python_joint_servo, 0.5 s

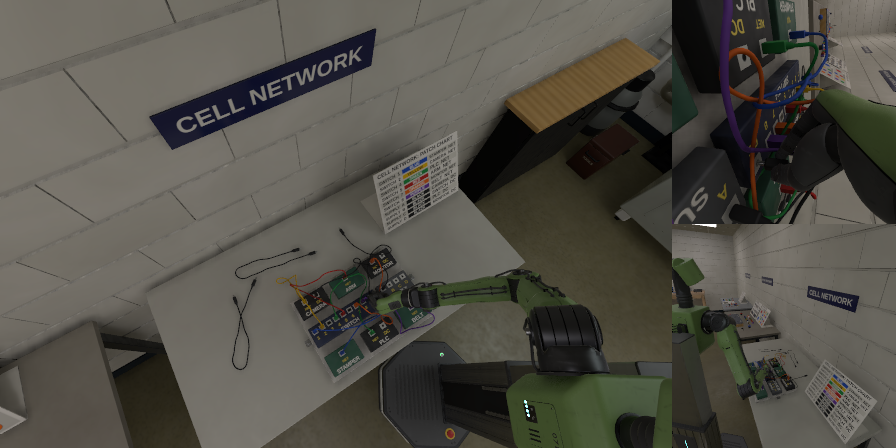R joints -28 28 101 -14 -31, 386 -344 923, 52 -54 -67, 74 67 3, 0, tips 14 35 125, 17 57 126, 7 44 64, -10 43 56. Torso joints 910. Base. Camera 541 -82 2116, -1 -42 -91, -100 -3 2
arm.servo_j([-0.493, 0.489, 1.766, -0.249, -0.549])
arm.gripper.move(0.000)
arm.move_thumb(0.014, 0.035, 0.125)
arm.move_index(0.017, 0.057, 0.126)
arm.move_middle(0.007, 0.044, 0.064)
arm.move_ring(-0.010, 0.043, 0.056)
torso.move(0.910)
base.move(0.000, 0.000, 0.000)

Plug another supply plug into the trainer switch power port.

arm.servo_j([-0.498, 0.491, 1.760, -0.242, -0.546])
arm.move_thumb(0.017, 0.055, 0.118)
arm.move_index(0.020, 0.037, 0.118)
arm.move_middle(0.007, 0.045, 0.063)
